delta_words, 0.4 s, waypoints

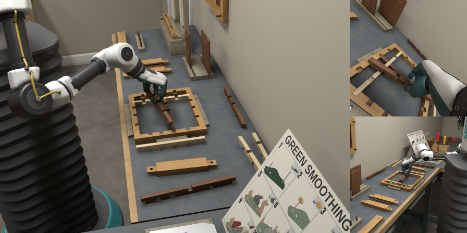R -101 727 1214, 2 100 -3, 95 -1 32, 0, tips 15 36 124, 16 58 125, 7 45 63, -10 42 56, -22 41 51. Base. Camera 797, -3 55 83, 100 5 0

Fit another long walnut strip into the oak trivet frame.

R left 45 down 9 away 1 cw 10 close 1t501512496i502489496m500500500r500500500l501499501 B500500500
